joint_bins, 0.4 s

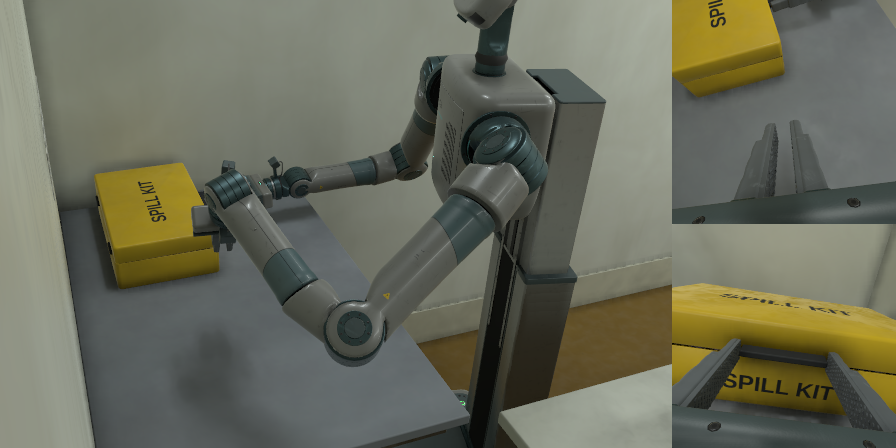R joints -4 39 -10 103 -154 5 11, 660 -363 88, 96 26 -9, 26 -97 0, 100. L joints 51 31 -40 106 -100 88 154, 609 71 220, 8 -61 -79, -99 -13 0, 16. Torso joints 763. Base. Camera 562 1431 1045, -12 -86 -49, -99 12 4

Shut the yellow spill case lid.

128 128 128 127 128 127 127 179 128 128 128 128 128 128 128 31 128 128 128 128
